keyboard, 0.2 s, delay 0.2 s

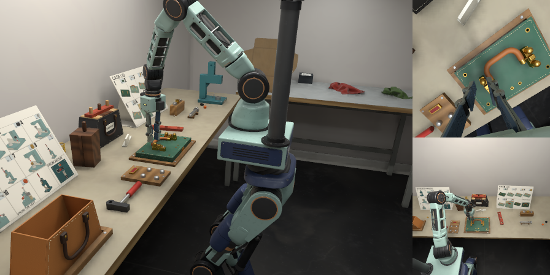R -208 546 1447, 0 100 0, 58 0 81, 29. Base. Camera 638, 1 35 94, 100 -4 0

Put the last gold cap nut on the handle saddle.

> a20 r2 s50 q3
